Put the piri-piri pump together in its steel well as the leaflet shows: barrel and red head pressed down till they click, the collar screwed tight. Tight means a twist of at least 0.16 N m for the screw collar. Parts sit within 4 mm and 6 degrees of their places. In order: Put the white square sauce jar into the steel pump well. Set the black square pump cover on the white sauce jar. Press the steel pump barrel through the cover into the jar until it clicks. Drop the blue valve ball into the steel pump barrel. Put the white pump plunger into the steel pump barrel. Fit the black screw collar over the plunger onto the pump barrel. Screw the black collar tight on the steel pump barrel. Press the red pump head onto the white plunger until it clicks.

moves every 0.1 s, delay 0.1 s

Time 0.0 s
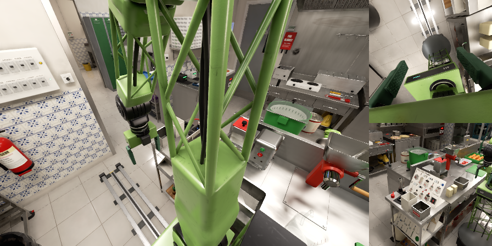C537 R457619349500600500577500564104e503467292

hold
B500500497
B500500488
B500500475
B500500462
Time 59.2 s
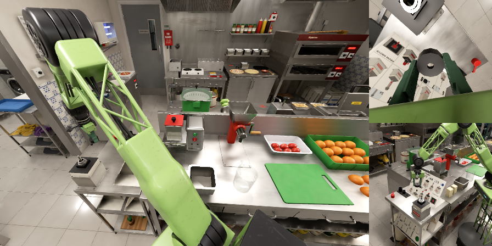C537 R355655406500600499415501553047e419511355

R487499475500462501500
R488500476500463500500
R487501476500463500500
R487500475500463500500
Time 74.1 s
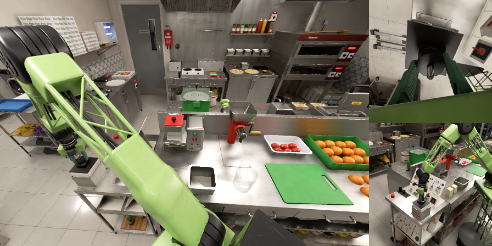C537 R343674382500600500595500532049e403519347

R500500500500541500500
R500500500500541500500
R500500500500540500500
R500500500500540500500
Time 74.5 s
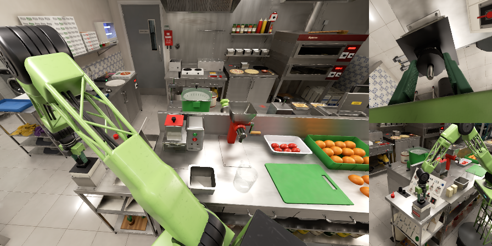C537 R343674382500600500596500472049e403519347

R500500500500541500500
R500500500500541500500
R500500500500541500500
R500500500500540500500
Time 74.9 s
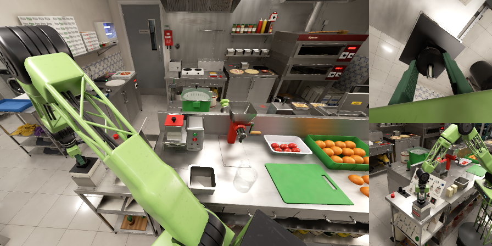C537 R343674382500600500563500422049e403519347

R500500500500540500500
R500500500500541500500
R500500500500541500500
R500500500500540500500
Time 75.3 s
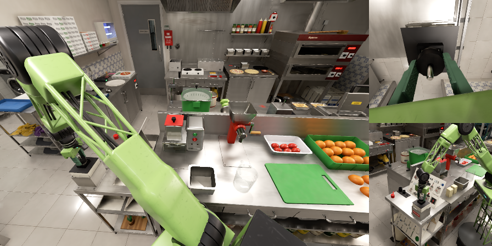C537 R343674382500600500507500400049e403519347

R500500500500530500500
R500500500500514500500
hold
hold
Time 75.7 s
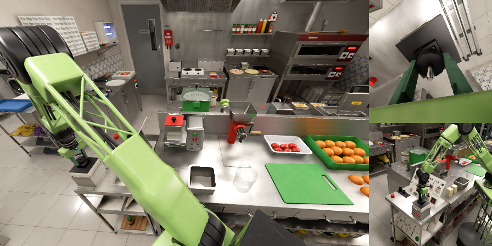C537 R343674382500600500466500406049e403519347

R500500500500500500510
hold
hold
hold
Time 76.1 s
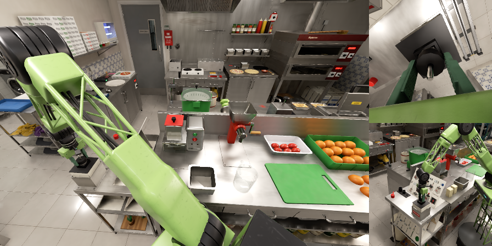C537 R343674382500600500465500406058e403519347

R500500500500496500500
R500500500500481500500
R500500500500466500500
R500500500500460500500
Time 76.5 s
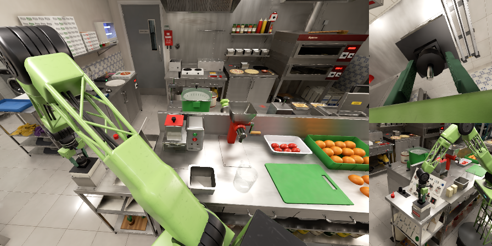C537 R343674382500600500477500403059e403519347

R500500500500459500500
R500500500500459500500
R500500500500459500500
R500500500500458500500
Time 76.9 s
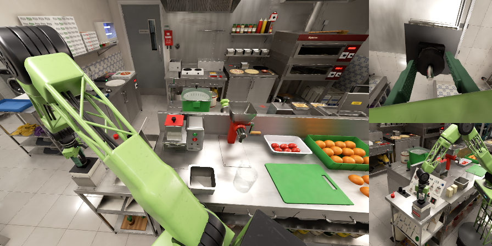C537 R343674382500600500537500407059e403519347

R500500500500458500500
R500500500500459500500
R500500500500459500500
R500500500500459500500
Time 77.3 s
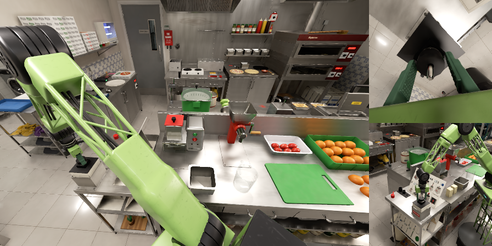C537 R343674382500600500584500446059e403519347

R500500500500459500500
R500500500500459500500
R500500500500459500500
R500500500500459500500
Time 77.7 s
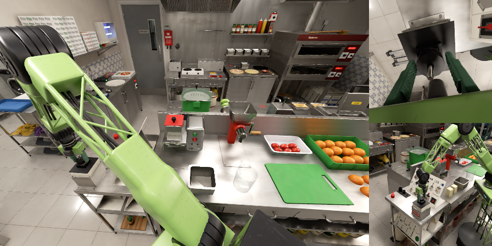C537 R343674382500600500600500505059e403519347

R500500500500459500500
R500500500500458500500
R500500500500458500500
R500500500500459500500
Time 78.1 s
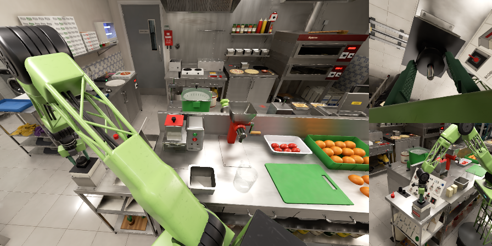C537 R343674382500600500578500562059e403519347

R500500500500459500500
R500500500500459500500
R500500500500459500500
R500500500501459500500
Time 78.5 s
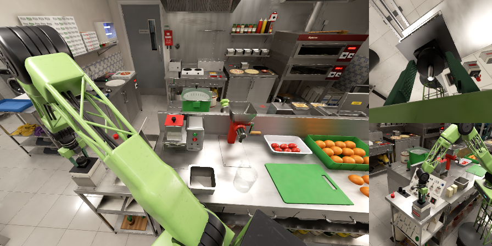C537 R343674382500600500527500596059e403519347

R500500500501459500500
R500500499500459500500
R500500500500459500500
R500500500500462500500
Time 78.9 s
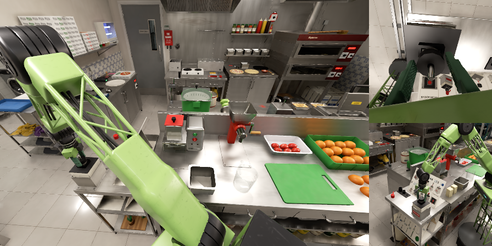C537 R343674382500600500467500594059e403519347

R500500500500477500500
hold
hold
R500500500500500500480
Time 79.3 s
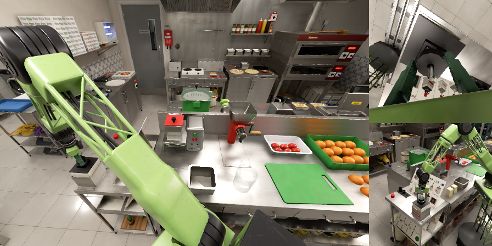C537 R343674382500600500436500576059e403519347

hold
hold
hold
hold
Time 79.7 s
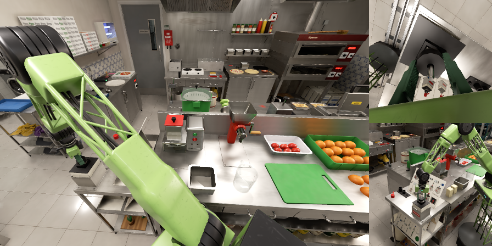C537 R343674382500600500435500576048e403519347

hold
R500500500500504500500
R500500500500519500500
R500500500500534500500
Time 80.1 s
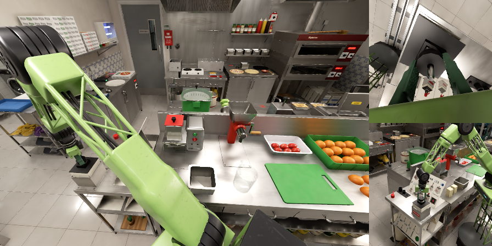C537 R343674382500600500437500578047e403519347

R500500500500541500500
R500500500500541500500
R500500500500541500500
R500500500500541500500
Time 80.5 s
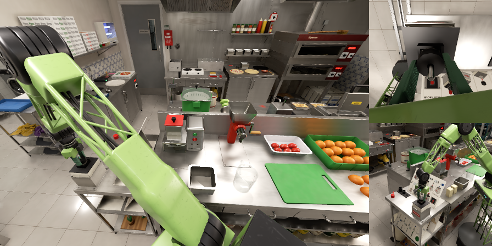C537 R343674382500600500488500599047e403519347

R500500500500542500500
R500500500500542500500
R500500500500541500500
R500500500500541500500
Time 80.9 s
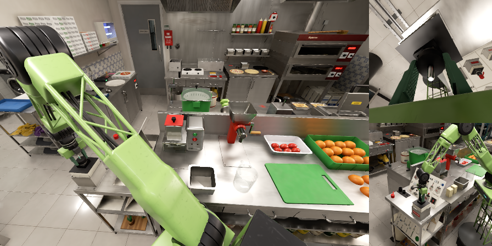C537 R343674382500600500548500588047e403519347

R500500500500541500500
R500500500500541500500
R500500500500542500500
R500500500500542500500
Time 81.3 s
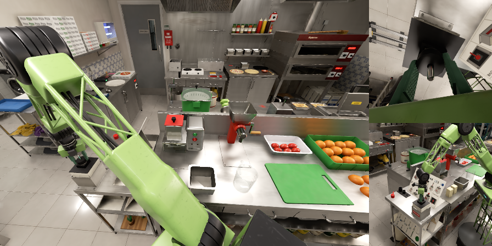C537 R343675382500600500590500544047e403519347

R500500500500541500500
R500500500500541500500
R500500500500541501500
R500500500500541501500
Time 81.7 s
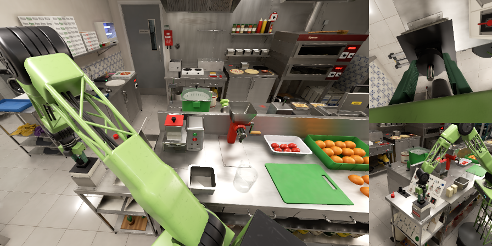C537 R343675382500600500599500483047e402519347

R500500500500541500500
R499500500500542500500
R499500500500542501500
R500500500500541501500
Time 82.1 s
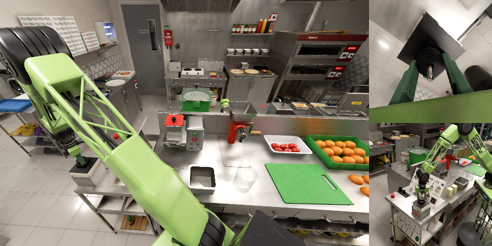C537 R343675382500600500570500429047e402519347

R500500500500541500500
R500500500500541500500
R500500500500541500500
R500500500500542500500
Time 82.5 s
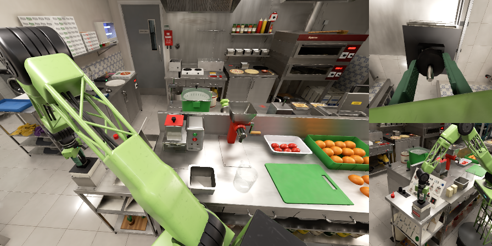C537 R343675382500600500516500401047e402519347

R500500500500538500511
R500500500500522500500
R500500500500507500500
hold
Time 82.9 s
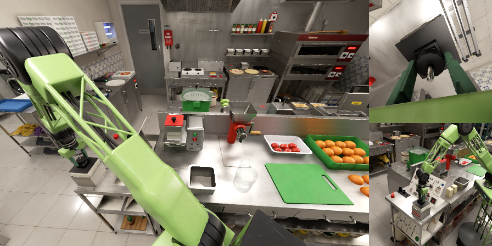C537 R343675382500600500467500406059e402519347

R500500500500496500500
R500500500500482500500
R500500500500467500500
R500500500500461500500
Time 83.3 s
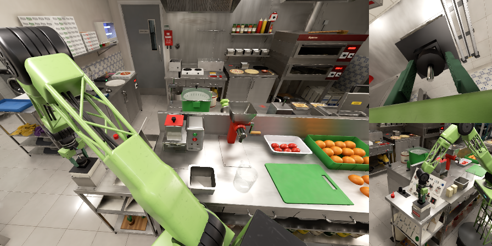C537 R343675382500600500477500403059e402519347

R500500500500460500500
R500500500500460500500
R500500500500460500500
R500500500500460500500
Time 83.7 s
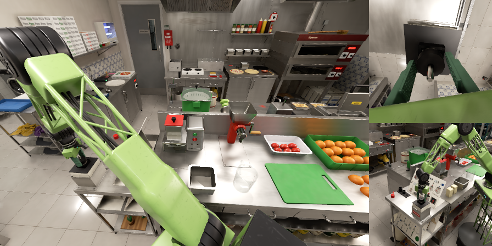C537 R343675382500600500535500406059e402519347

R500500500500460500500
R500500500500460500500
R500500500500460500500
R500500500500460500500
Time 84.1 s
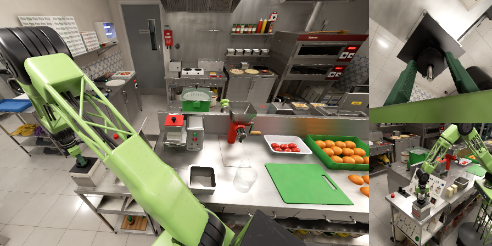C537 R343675382500600500582500443059e402519347

R500500500500460500500
R500500500500460500500
R500500500500460500500
R500500500500460500500
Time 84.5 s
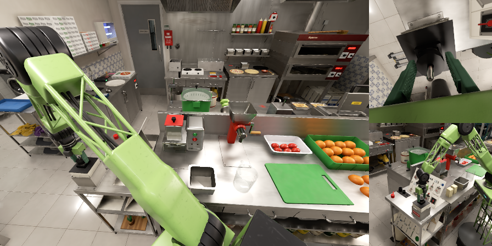C537 R343675382500600500600500499059e402519347

R500500500500460500500
R500500500500460500500
R500500500500460500500
R500500500500460500500
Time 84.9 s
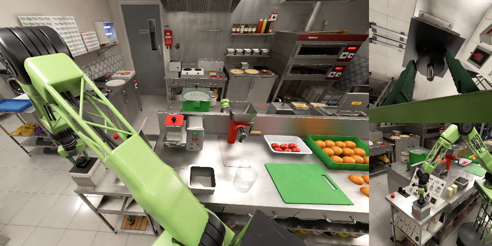C537 R343675382500600500583500556059e402519347

R500500500500460500500
R500500500500460500500
R500500500500460500500
R500500500500460500500
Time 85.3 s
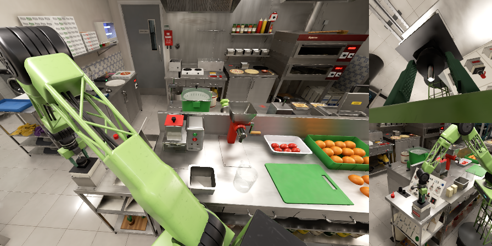C537 R343675382500600500536500593059e403519347

R500500500500461500500
R500500500500473500500
R500500500500489500500
hold
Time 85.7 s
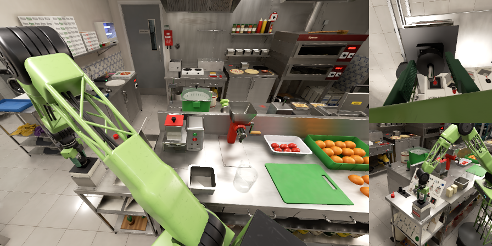C537 R343675382500600500485500599059e403519347

R500500500500500500484
hold
hold
hold
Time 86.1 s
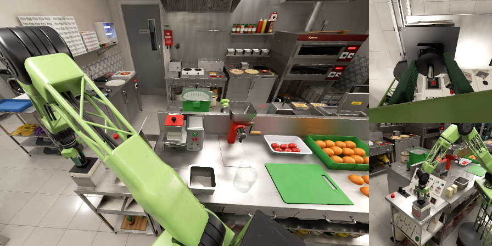C537 R343675382500600500482500598049e403519347

hold
hold
R500500500500517500500
R500500500500534500500
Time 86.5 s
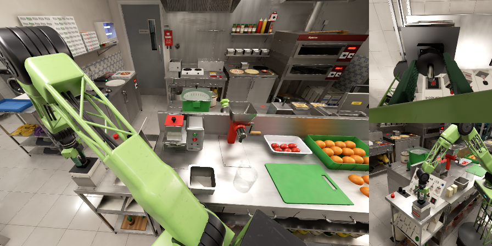C537 R343675382500600500483500598049e403519347

R500500500500540500500
R500500500500540500500
R500500500500540500500
R500500500500540500500
